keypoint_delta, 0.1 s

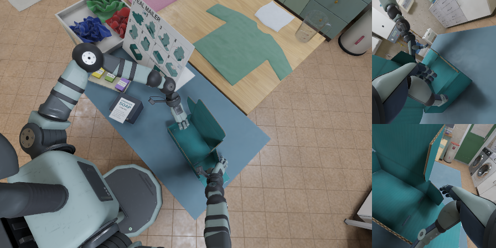R 157 897 119, -36 88 32, 83 15 53, 81, tips 13 -31 89, 18 110 90, 3 111 91, -11 111 88. L 14 867 314, 6 100 -4, -51 7 86, 48, tips 12 -9 104, 18 -70 106, 3 -70 105, -11 -70 102. Base. Camera 1814, 5 94 33, 100 -6 0

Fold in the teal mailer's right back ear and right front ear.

R500501500t500500500i500500500m500500500r500500500 L528494467484497514489506506t500500501i500500500m500500500r500499500
